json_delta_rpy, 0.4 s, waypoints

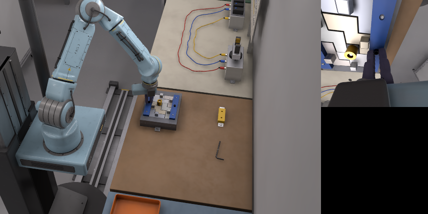R 380 258 914, 0 0 -100, -94 -33 0, 8. Base. Camera 611 -1035 2163, -10 71 -70, 99 16 2

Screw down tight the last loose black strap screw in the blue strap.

{"arm": {"position": {"x": 2.3, "y": 1.6, "z": 0.4}, "rotation": {"roll": -0.2, "pitch": -0.1, "yaw": 7.1}, "grip": 0.32}, "base": {"forward": 0.1, "left": 0.6, "turn_left": 0.0}}
